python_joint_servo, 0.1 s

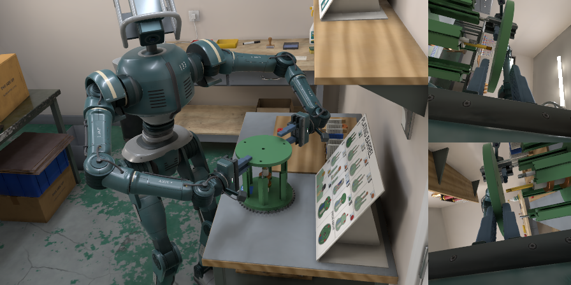R joints 69 32 -90 79 -5 52 -18, 474 36 189, -17 99 -1, 0 -1 -100, 12. L joints 68 65 -93 85 2 68 155, 457 207 192, 3 -100 0, 1 0 100, 34. Torso joints 446. Base. Camera 1310 -680 905, -71 50 -50, 62 78 -8
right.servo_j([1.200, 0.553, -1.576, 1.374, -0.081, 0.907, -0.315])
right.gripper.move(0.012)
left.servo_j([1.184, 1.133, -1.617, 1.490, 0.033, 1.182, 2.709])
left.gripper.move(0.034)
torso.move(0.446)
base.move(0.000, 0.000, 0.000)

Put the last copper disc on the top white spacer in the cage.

right.servo_j([1.195, 0.552, -1.571, 1.373, -0.075, 0.911, -0.321])
right.gripper.move(0.000)
left.servo_j([1.182, 1.146, -1.615, 1.466, 0.032, 1.220, 2.710])
